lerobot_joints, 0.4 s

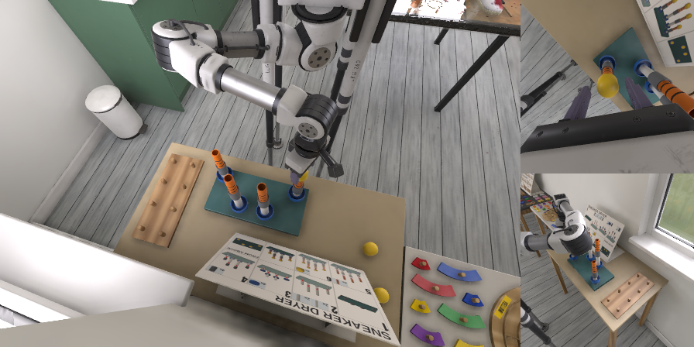R joints 67 104 -79 137 -73 87 12, 557 23 231, 1 0 -100, 86 -50 0, 62. Torso joints 670. Base. Camera 853 -4 815, -41 -13 -90, -19 98 -6
{"j1.pos": 67.0, "j2.pos": 103.8, "j3.pos": -79.2, "j4.pos": 137.5, "j5.pos": -73.1, "j6.pos": 86.9, "j7.pos": 11.5, "grip.pos": 56, "t1.pos": 670.5, "forward.pos": 0.0, "left.pos": 0.0, "turn_left.pos": 0.0}

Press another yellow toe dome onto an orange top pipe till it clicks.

{"j1.pos": 55.3, "j2.pos": 106.6, "j3.pos": -81.6, "j4.pos": 130.7, "j5.pos": -72.1, "j6.pos": 85.7, "j7.pos": 18.3, "grip.pos": 56, "t1.pos": 670.4, "forward.pos": 0.0, "left.pos": 0.0, "turn_left.pos": 0.0}
